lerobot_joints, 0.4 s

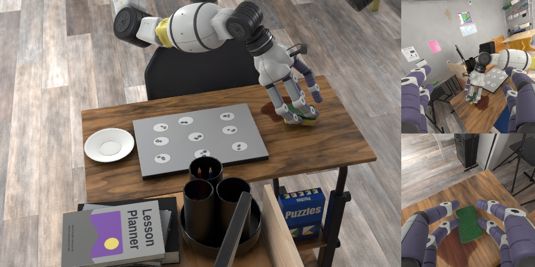R joints 64 7 -42 68 -127 78 -105, 969 29 772, 36 49 -79, 82 -58 2, 44, tips 29 -35 234, 29 35 234, -29 38 235, -29 -37 235. L joints 35 30 -16 138 -137 63 -95, 697 138 1084, 76 -65 -7, -63 -69 -36, 202, tips 29 117 235, 29 -117 234, -29 -117 234, -29 117 234. Torso joints 460. Camera 2130 -641 1841, -72 20 -67, 30 95 -3
{"right_j1.pos": 63.6, "right_j2.pos": 6.9, "right_j3.pos": -42.2, "right_j4.pos": 68.1, "right_j5.pos": -126.7, "right_j6.pos": 77.8, "right_j7.pos": -105.2, "right_grip.pos": 22, "right_thumb_x.pos": 29.5, "right_thumb_y.pos": -35.1, "right_thumb_z.pos": 234.2, "right_index_x.pos": 29.5, "right_index_y.pos": 34.8, "right_index_z.pos": 234.4, "right_middle_x.pos": -29.5, "right_middle_y.pos": 37.6, "right_middle_z.pos": 235.2, "right_ring_x.pos": -29.5, "right_ring_y.pos": -37.3, "right_ring_z.pos": 235.0, "left_j1.pos": 34.7, "left_j2.pos": 29.8, "left_j3.pos": -15.8, "left_j4.pos": 138.2, "left_j5.pos": -136.6, "left_j6.pos": 63.1, "left_j7.pos": -94.6, "left_grip.pos": 100, "left_thumb_x.pos": 29.5, "left_thumb_y.pos": 116.9, "left_thumb_z.pos": 234.5, "left_index_x.pos": 29.5, "left_index_y.pos": -116.9, "left_index_z.pos": 234.5, "left_middle_x.pos": -29.5, "left_middle_y.pos": -116.9, "left_middle_z.pos": 234.5, "left_ring_x.pos": -29.5, "left_ring_y.pos": 116.9, "left_ring_z.pos": 234.5, "t1.pos": 460.5}

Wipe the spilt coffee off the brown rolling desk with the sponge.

{"right_j1.pos": 62.8, "right_j2.pos": 7.0, "right_j3.pos": -42.3, "right_j4.pos": 68.2, "right_j5.pos": -125.1, "right_j6.pos": 78.4, "right_j7.pos": -106.8, "right_grip.pos": 22, "right_thumb_x.pos": 29.5, "right_thumb_y.pos": -35.2, "right_thumb_z.pos": 234.3, "right_index_x.pos": 29.5, "right_index_y.pos": 34.6, "right_index_z.pos": 234.5, "right_middle_x.pos": -29.5, "right_middle_y.pos": 29.6, "right_middle_z.pos": 233.2, "right_ring_x.pos": -29.5, "right_ring_y.pos": -29.3, "right_ring_z.pos": 233.0, "left_j1.pos": 34.7, "left_j2.pos": 29.8, "left_j3.pos": -15.9, "left_j4.pos": 138.3, "left_j5.pos": -136.9, "left_j6.pos": 63.2, "left_j7.pos": -94.4, "left_grip.pos": 100, "left_thumb_x.pos": 29.5, "left_thumb_y.pos": 116.9, "left_thumb_z.pos": 234.5, "left_index_x.pos": 29.5, "left_index_y.pos": -116.9, "left_index_z.pos": 234.5, "left_middle_x.pos": -29.5, "left_middle_y.pos": -116.9, "left_middle_z.pos": 234.5, "left_ring_x.pos": -29.5, "left_ring_y.pos": 116.9, "left_ring_z.pos": 234.5, "t1.pos": 460.6}
